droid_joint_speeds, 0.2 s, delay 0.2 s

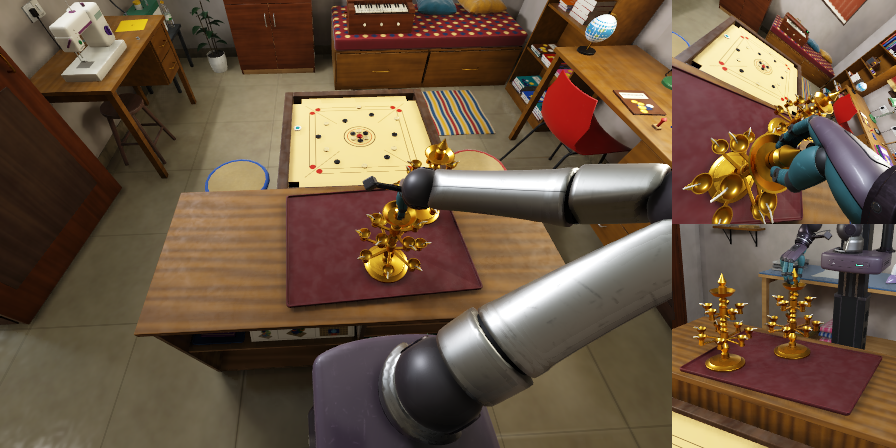R joints 69 47 73 125 76 -45 -91, 487 -79 1090, -1 0 -100, 95 -32 -1, 24, tips 16 26 125, 24 66 126, 6 64 126, -10 40 66, -21 39 60. Torso joints 841. Base. Head -6 54. Camera 14 144 1717, 58 -6 -81, -10 -100 0

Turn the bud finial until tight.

[0.00, 0.00, 0.00, 0.00, 0.00, 0.00, 0.00, 0.93, -0.005, -0.021, 0.010, 0.001, -0.005, 0.000, 0.000, -0.006, 0.002, 0.000, 0.000, -0.011, 0.000, 0.005, -0.009, 0.000, 0.000, 0.000, 0.00, 0.00, 0.00]
